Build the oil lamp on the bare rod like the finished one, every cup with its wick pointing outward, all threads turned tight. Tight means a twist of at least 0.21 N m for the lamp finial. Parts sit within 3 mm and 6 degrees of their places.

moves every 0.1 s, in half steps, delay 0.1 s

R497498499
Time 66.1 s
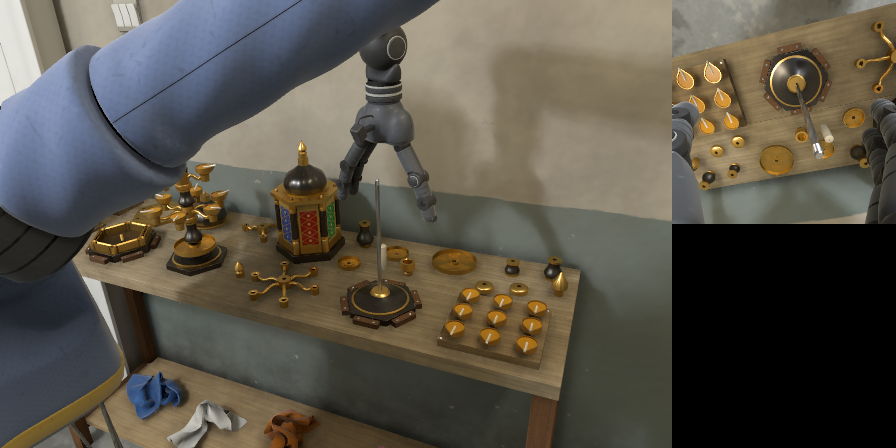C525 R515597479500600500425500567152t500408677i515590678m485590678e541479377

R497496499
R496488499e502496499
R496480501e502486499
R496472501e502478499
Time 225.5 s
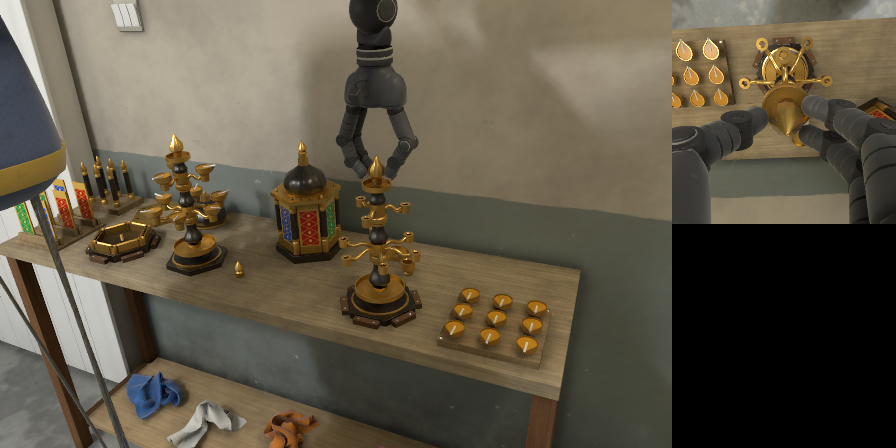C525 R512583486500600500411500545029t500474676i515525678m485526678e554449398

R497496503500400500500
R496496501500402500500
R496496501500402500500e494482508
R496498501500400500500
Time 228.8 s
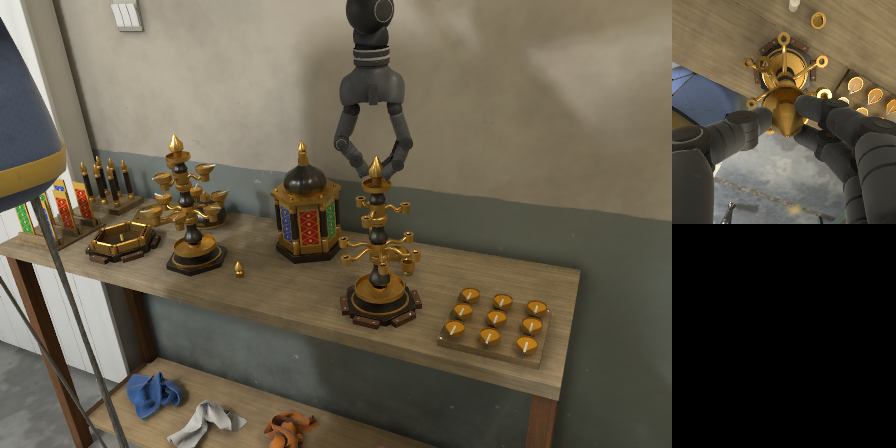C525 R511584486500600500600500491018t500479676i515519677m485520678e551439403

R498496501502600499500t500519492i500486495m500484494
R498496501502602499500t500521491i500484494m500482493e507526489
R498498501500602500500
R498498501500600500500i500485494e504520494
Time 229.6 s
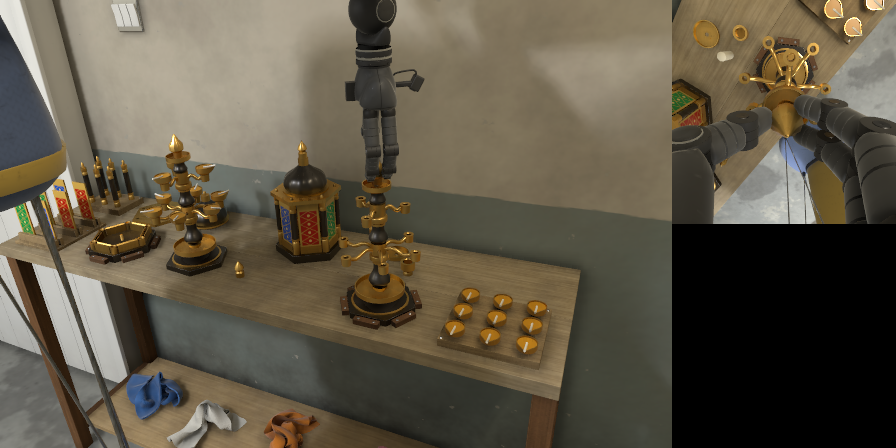C525 R512584486500600500503500400017t500479676i515518677m485520678e554449399

R497496499499600498500e505518490
R497496499499600498500
R497496499500596500500
R497498499502594499500e503508491
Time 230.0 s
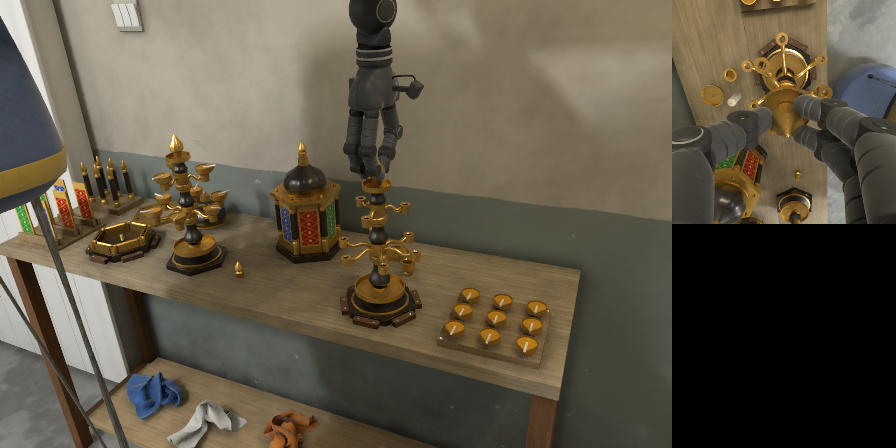C525 R512584486500600500435500424017t500479676i515518677m485520678e554453398

R497498499502596499500e501498496
R497498499500598500500
R497496499500600500500e503518495
R497498499500600500500
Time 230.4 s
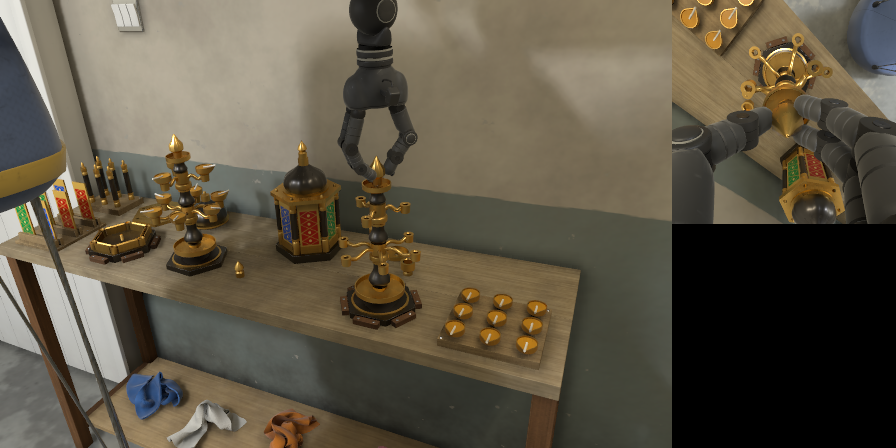C525 R512584486500600500401500484017t500479676i515518677m485520678e555454396

R496498499500600500500e504518488
R496496499500598500500
R496498499500596500500
R496498499500596500500e503518491
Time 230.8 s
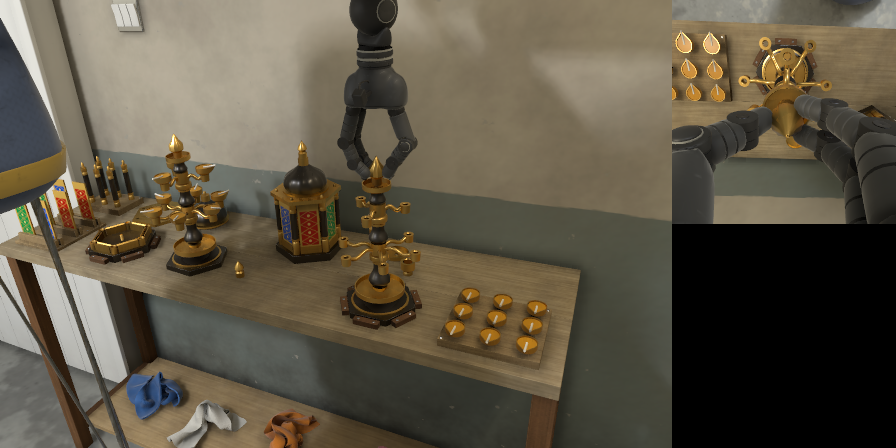C525 R512584485500600500416500554017t500479676i515518677m485520678e555458395

R496498499499596498500
R496498501499596498500e501516497
R496498501500596500500
R496498499502596499500e503514491
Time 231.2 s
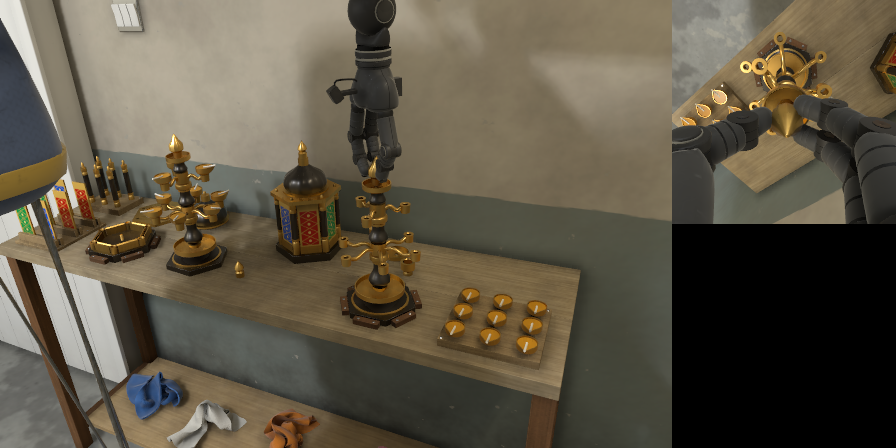C525 R512584485500600500470500595017t500479676i515518677m485520678e556461394

R498498501502598499500
R496498501500598500500
R496498501500592500500e499508498
R498498501500578500500e499494498
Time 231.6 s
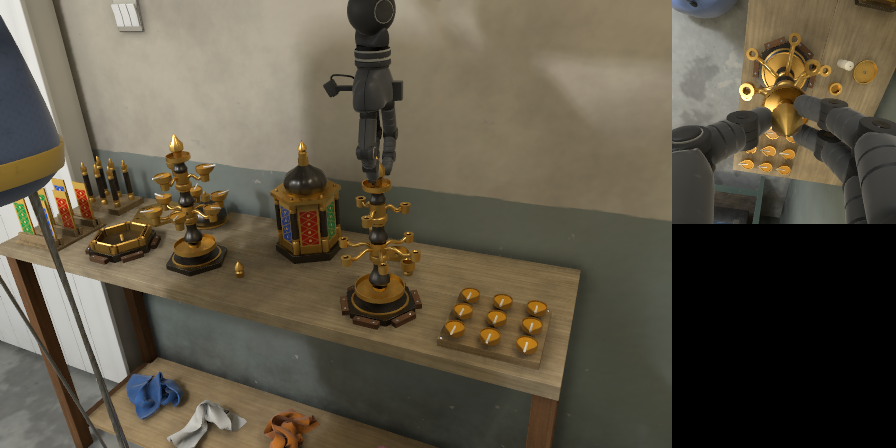C525 R511584485500600500539500592017t500479676i515518677m485520678e556464393

R498496501500558500500
R498498501500530500500
R497498499499510498500
hold
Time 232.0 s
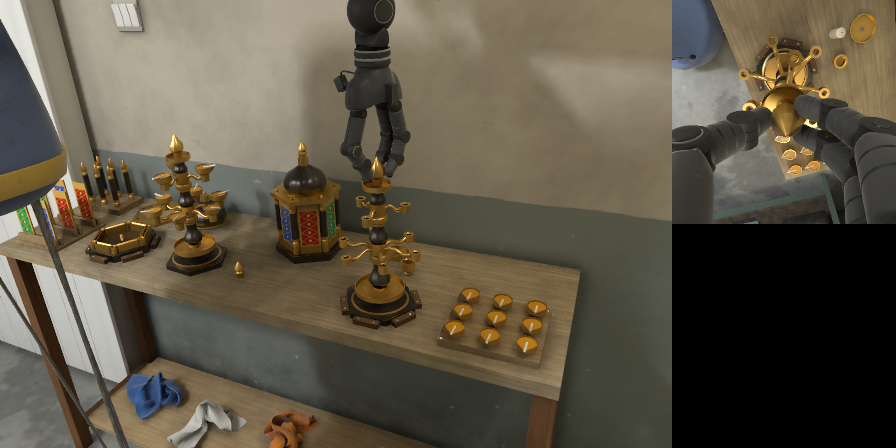C525 R511584486500600500574500567017t500479676i515518677m485520678e556464394

hold
Rt500513495i500491497m500489496
Rt500502499i500498499m500498499
Rt500499500i500501500m500501500
Rt500498500i500502500m500502500
Rt500497500i500504500m500503500
Ri500503500
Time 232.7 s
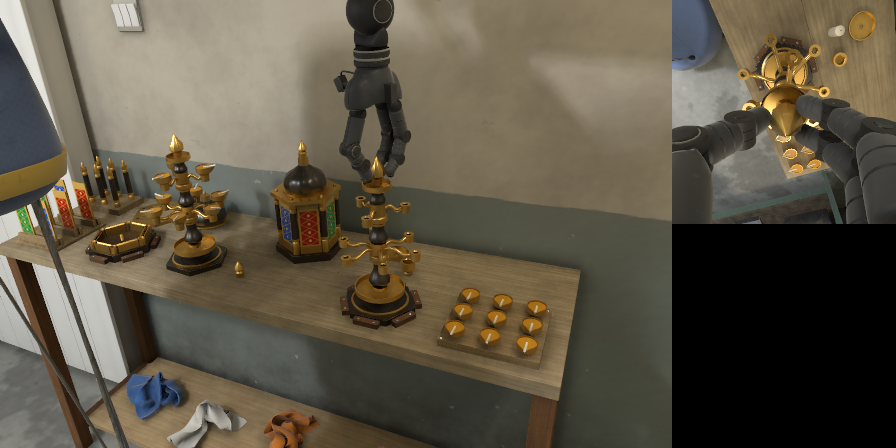C525 R511584486500600500574500567022t500476676i515520677m485522678e556464394

Rm500502500
hold
R496496499500490500500t500501500
R498496501500466500500
R498496501500442500500e501488497
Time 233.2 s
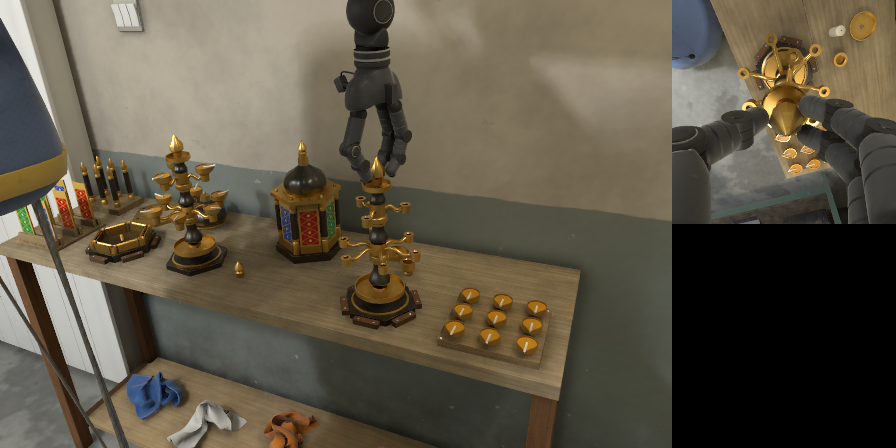C525 R511584485500600500573500569026t500475676i515523677m485524678e556464394

R497498499500420500500t500499500i500501500m500501500
R497498499500408500500i500502500
R499500498500406500500e499488498
R500496500500404500500t500499500m500501500
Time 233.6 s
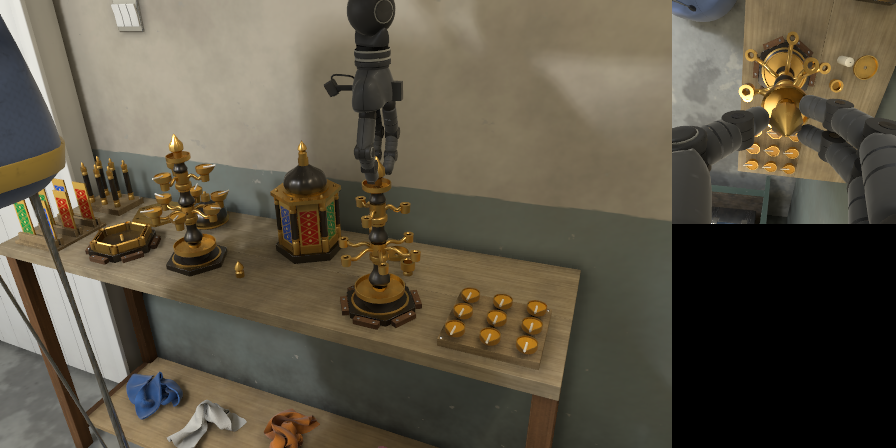C525 R511584485500600500527500596027t500475676i515523677m485525678e556462394

R498496501500402500500
R498496501500402500500e498488501
R500496500500404500500i500501500
R498496501499404498500
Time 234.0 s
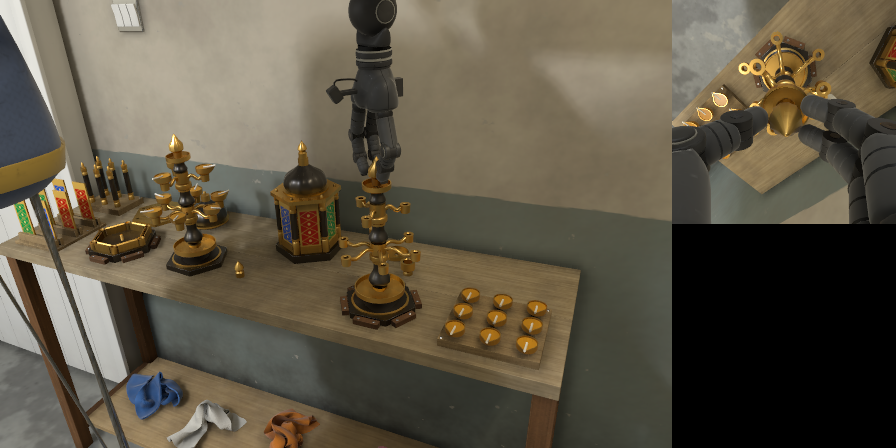C525 R512584485500600500458500591029t500474676i515525677m485525678e555458395

R499496503499404498500e499484503
R497498503500402500500
R497498503500404500500e497484505
R496496501500402500500
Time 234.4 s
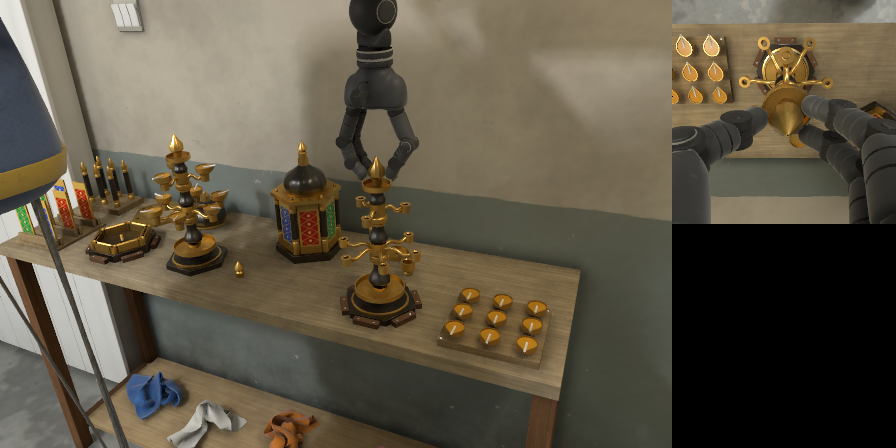C525 R512584486500600500409500541029t500474676i515525677m485525678e555455396

R496496501500400500500
R496498501499400498500e496484508
R496498501499398498500
R496496501500398500500e494478508
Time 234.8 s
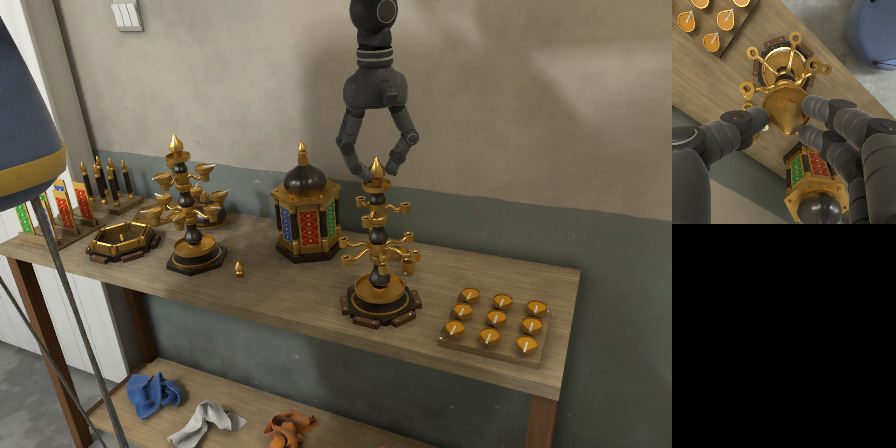C525 R512584486500600500404500471029t500474676i515525678m485525678e554451398

R496496501500398500500
R494496502500398500500
R494498500500400500500e495486510
R496498499500398500500
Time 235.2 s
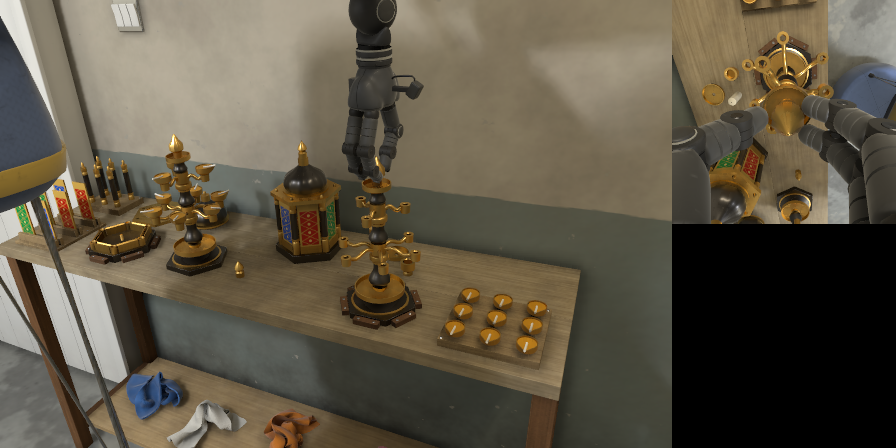C525 R512584486500600500450500413029t500474676i515525677m485525678e553446400

R496496501500398500500
R496496499500400500500e492480509
R494496500500400500500
R493496498500400500500
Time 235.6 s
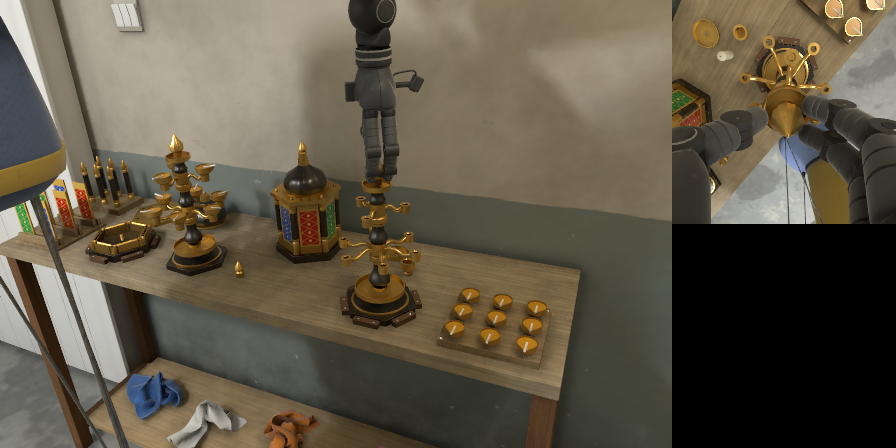C525 R512584486500600500522500402029t500474676i515525678m485525678e551441403

R496496499500400500500e494482508
R496498499500398500500
R497498497500400500500e492478509
R495498497500400500500
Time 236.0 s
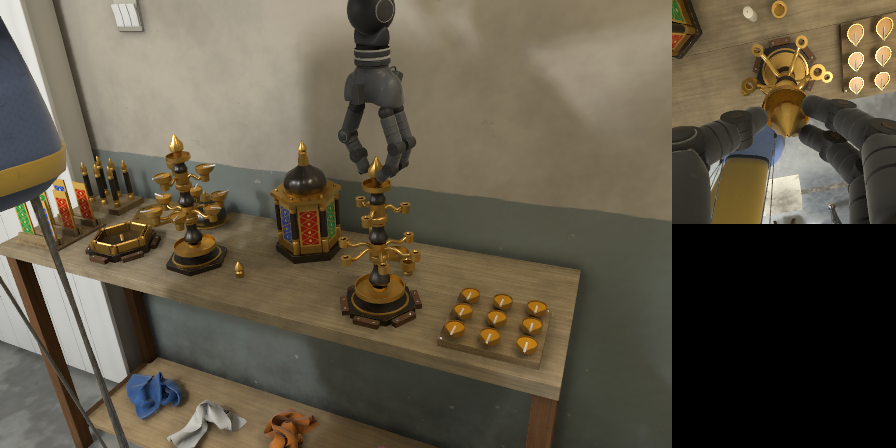C525 R511584486500600500582500443029t500474676i515525678m485525678e550437405

R497496497500412500500e506514492
R496496499500430500500t500501500i500499500m500498500e520552472
R499498496500458500500t500504500i500496500m500495500e518550473
R499498498500482500500
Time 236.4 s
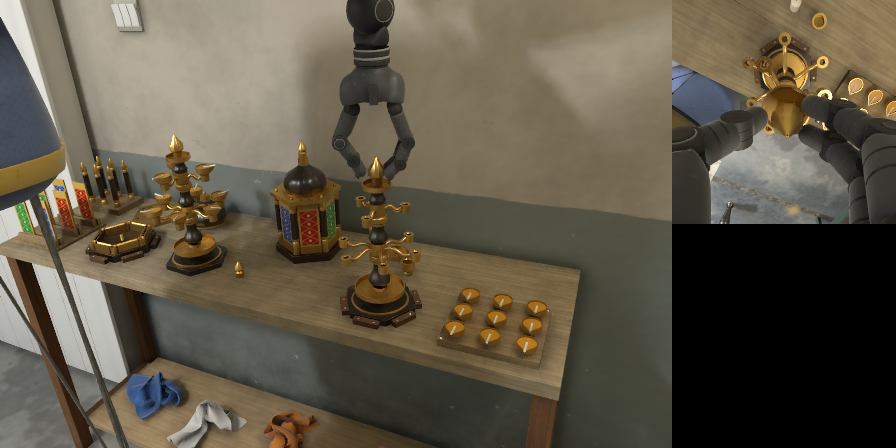C525 R511584486500600500600500503029t500474676i515525677m485525678e551439404

Rt500504501i500496501m500495500
Rt500499500i500496500m500495500
Ri500496500m500499500
Rt500504499i500498499m500498499
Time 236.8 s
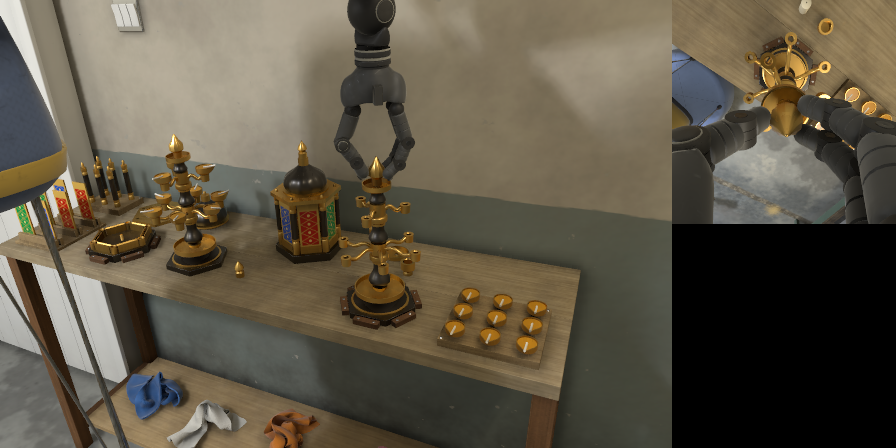C525 R511584486500600500599500512022t500476677i515521678m485521678e551441403

Rt500513496i500492497m500491496
R496498499t500521492i500486494m500484494
Rt500518493m500485495
R497496499501502497500t500515494i500489496m500487495
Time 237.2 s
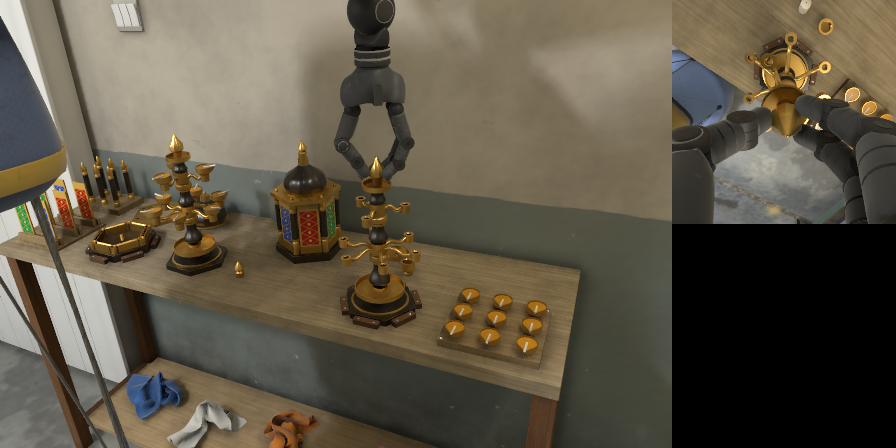C525 R511584486500600500599500511018t500479676i515519677m485520678e551441403

R498496501501522497500
R498496501500546500500
R498496501500572500500t500517493i500488496m500485495
R498498501500590500500t500520492i500486495m500484494
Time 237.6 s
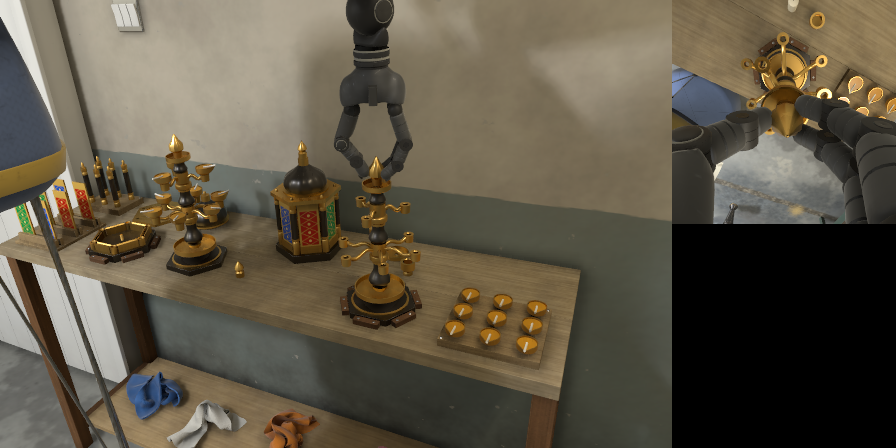C525 R511584486500600500599500489018t500479676i515519677m485520678e552442402

R498496501500600500500t500522491i500484494m500482493e507522489
R498496501500602500500
R498498501500602500500
R498496501500600500500e505520490
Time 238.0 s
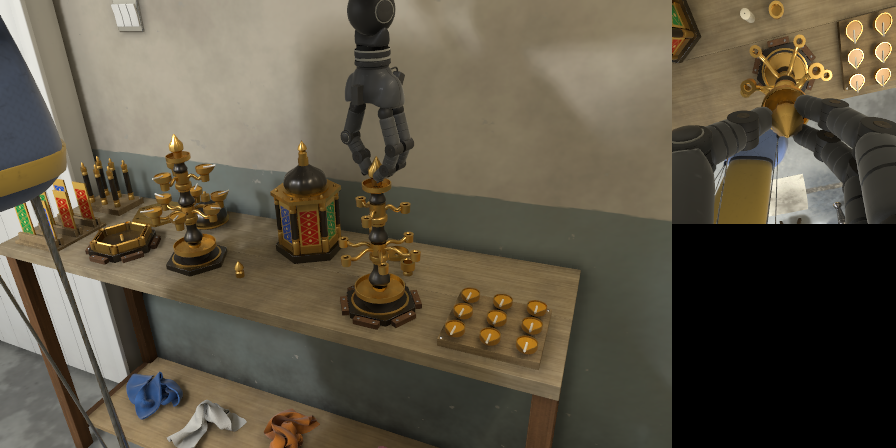C525 R511584486500600500567500426017t500479676i515519677m485520678e553447400

R498496501501600497500
R498498501499600498500
R498498501500600500500e505520490
R497496499500600500500
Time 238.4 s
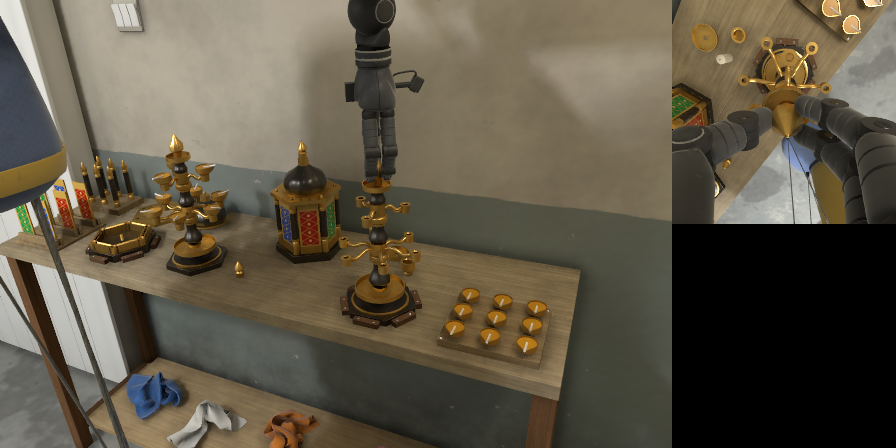C525 R512584486500600500500500400017t500480676i515519677m485520678e554451399

R497496499500602500500
R497498499500602500500e505522490
R497498499500600500500
R497498499499600498500
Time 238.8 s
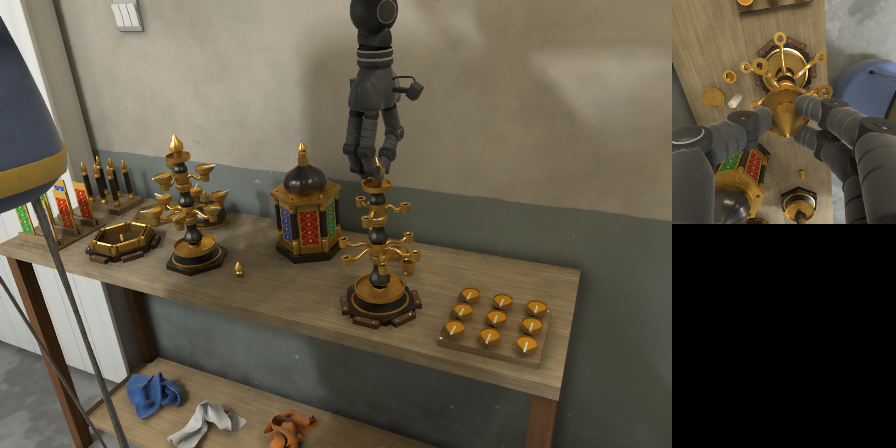C525 R512584486500600500432500426017t500479676i515519677m485520678e555455397

R497498499499602498500e504522492
R497498499500602500500
R497498499502600499500e504520486
R497498499502600499500
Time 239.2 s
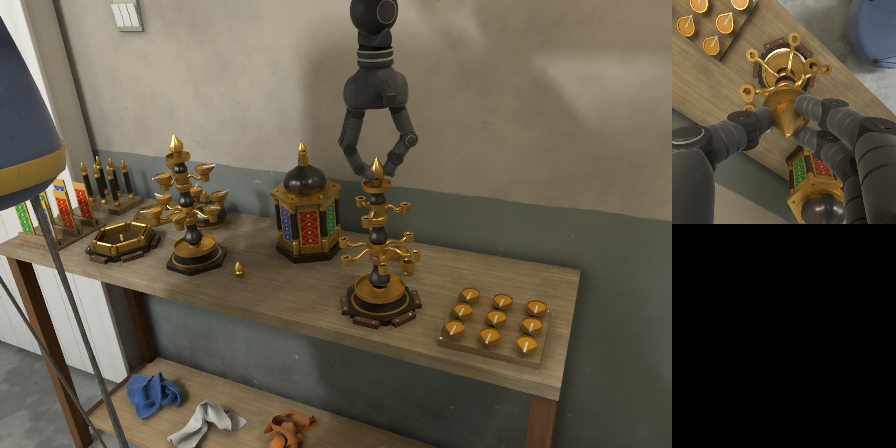C525 R512584486500600500400500491017t500480676i515519677m485520678e555459395

R496498499500600500500e502516493
R496498499500598500500
R496498499500596500500
R496498499500596500500e502514493
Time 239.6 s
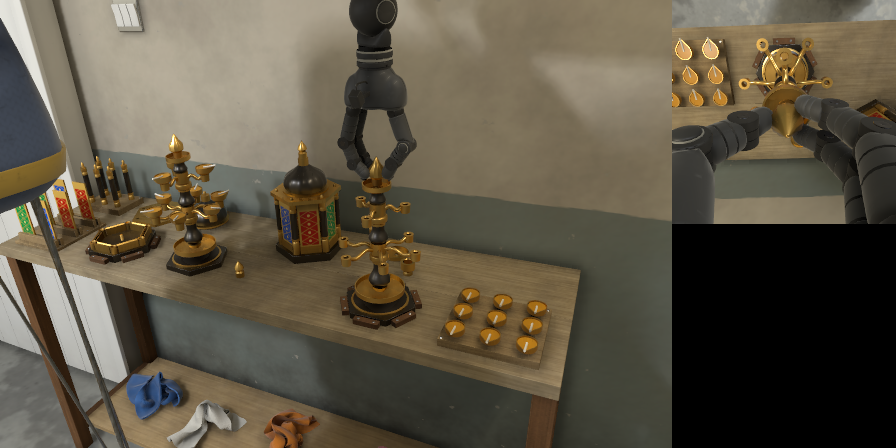C525 R512584485500600500420500560017t500479676i515519677m485520678e556462394

R496498499500596500500
R496498499500596500500
R496498499500596500500
R496498501500596500500
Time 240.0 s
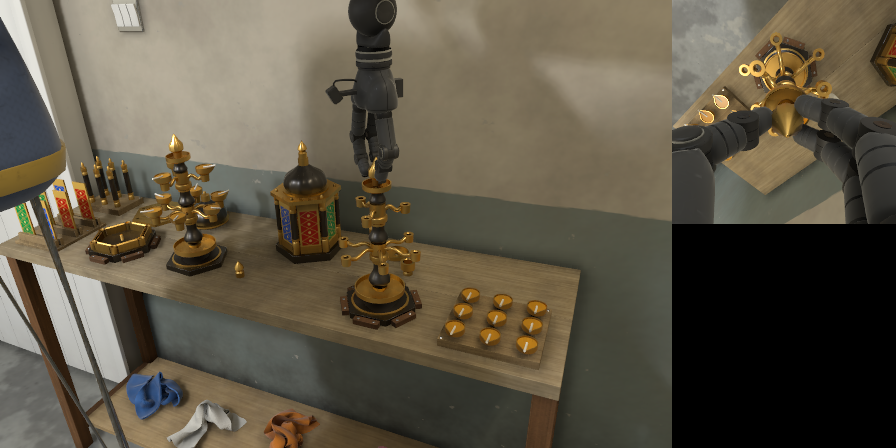C525 R512584485500600500477500597017t500479676i515519677m485520678e556465393

R496498501499596498500
R496498501499596498500
R496498501500592500500
R496498501502580499500
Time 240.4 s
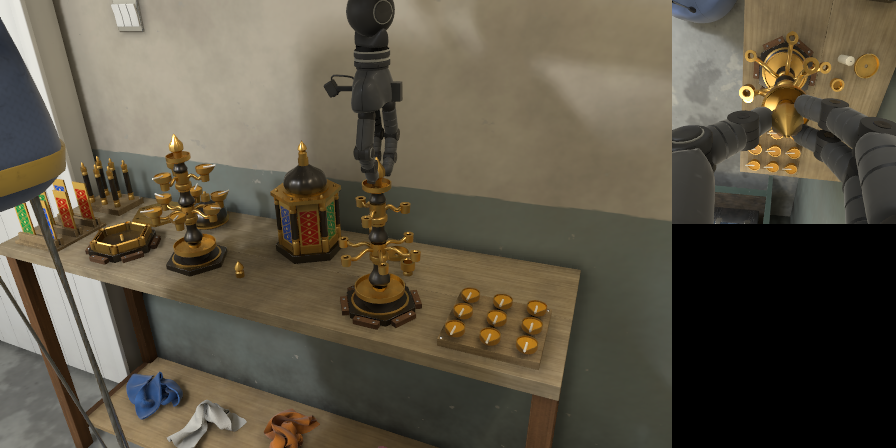C525 R511584485500600500545500589017t500479676i515519677m485519678e556470393

R498498501502558499500
R498498501500530500500e494410521
hold
hold
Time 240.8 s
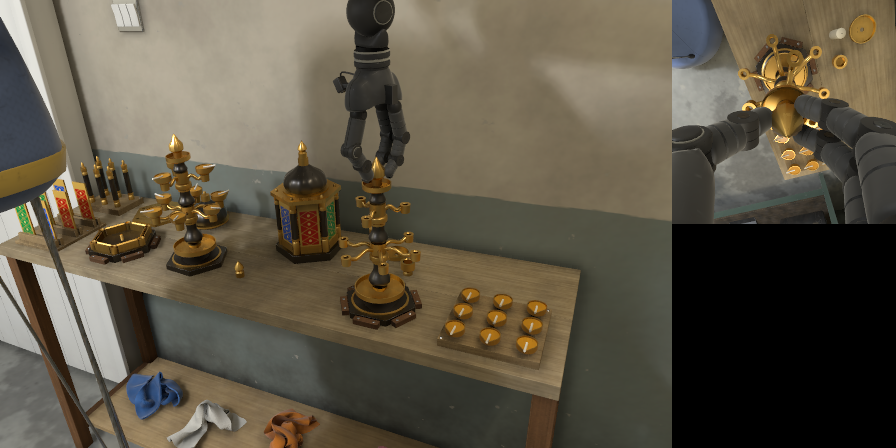C525 R511584486500600500573500568017t500479676i515519677m485519678e556468393

hold
Rt500522490i500485495
Rt500513495i500491497m500489496
Rt500502499i500498499m500498499
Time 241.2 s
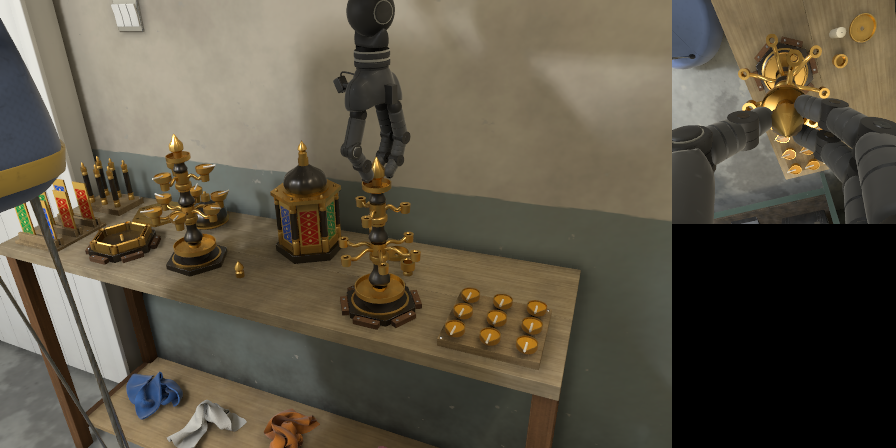C525 R511584485500600500573500568017t500479676i515519677m485519678e556460395

Rt500499500i500501500m500501500
R497498499t500498500i500502500m500503500
Rt500497500i500504500m500504500
hold
Ri500503500
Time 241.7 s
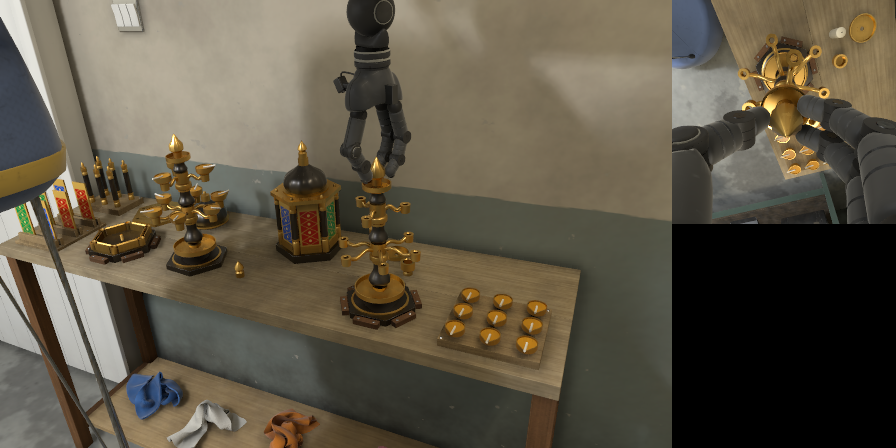C525 R511584485500600500573500568024t500475676i515522677m485523678e556460395

Rm500501500
R496496499500490500500t500499500m500501500
R498496501500466500500i500501500m500501500
R498496501500442500500t500499500
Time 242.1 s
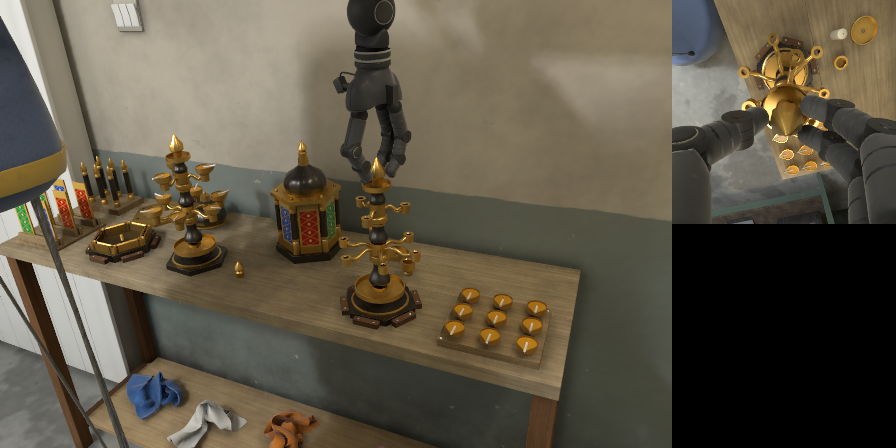C525 R511584485500600500569500572027t500474676i515524677m485525678e556460395

R497496499500422500500e499488498
R497496499500410500500
R499496498499404498500e499484503
R500496500499404498500i500501500
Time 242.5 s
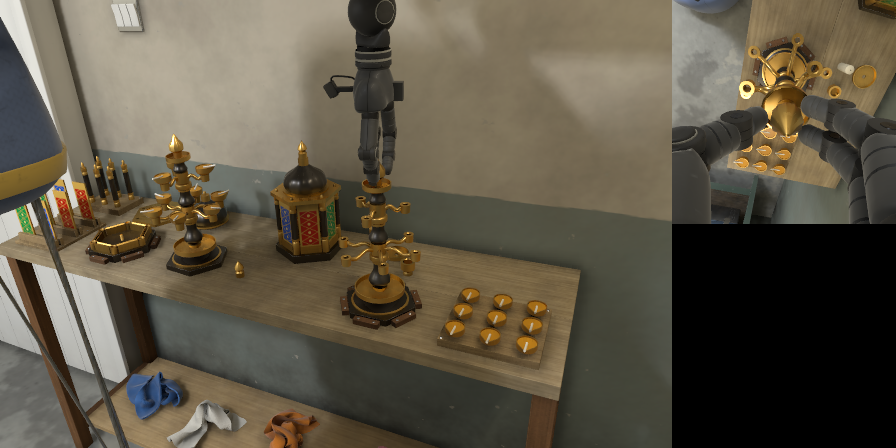C525 R511584485500600500517500599029t500473676i515525677m485525678e555458395

R498498501500404500500e499486503
R498500501500404500500
R499496503500404500500e498484501
R498498501500404500500
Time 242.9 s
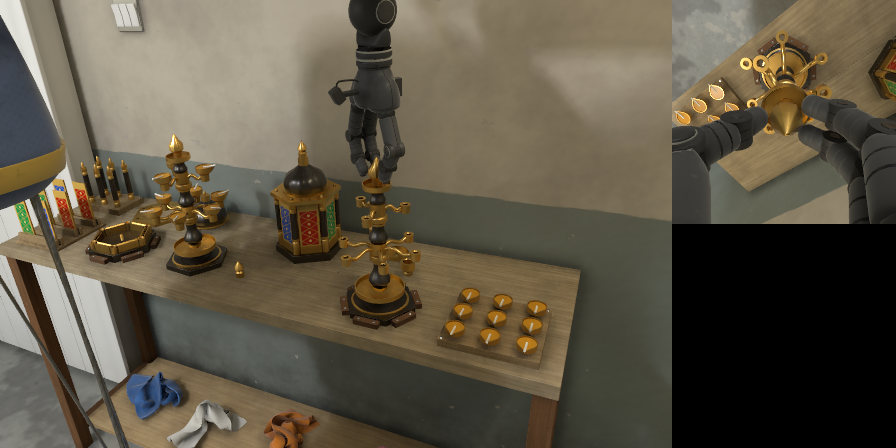C525 R512584485500600500449500586029t500473676i515525678m485525678e555454396

R498496501500402500500e496482506
R498496501499400498500
R497496503499398498500
R496498501500400500500e496486508
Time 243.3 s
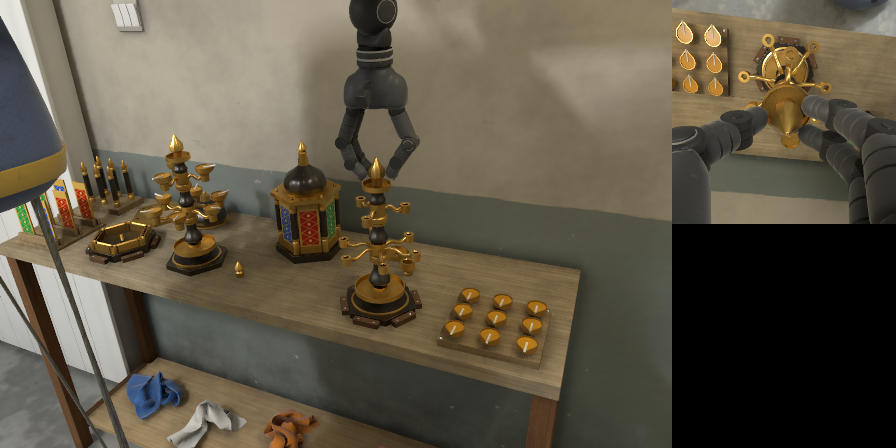C525 R512584486500600500405500530029t500473676i515526678m485525678e554450398

R498498501500400500500
R497496503500400500500e494478508
R496498501500398500500
R495496504500400500500
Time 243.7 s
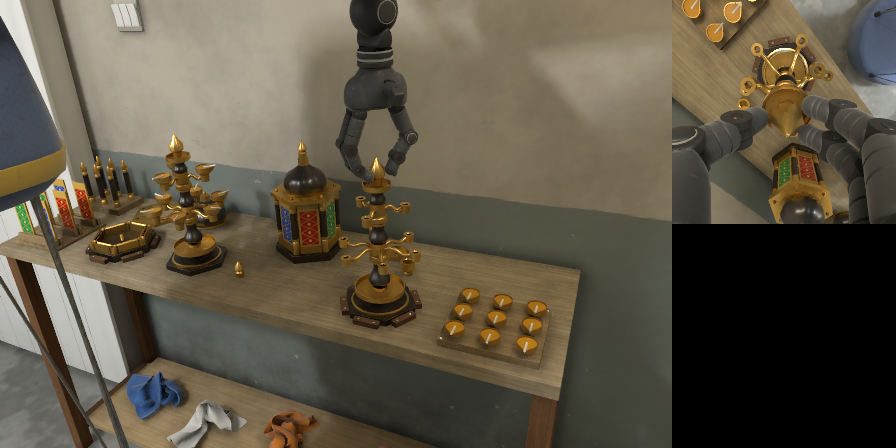C525 R512584486500600500409500458029t500473676i515526678m485525678e553446400

R496496501499400498500e495480510
R496496501499398498500
R494496500500400500500e493480511
R494498500500400500500
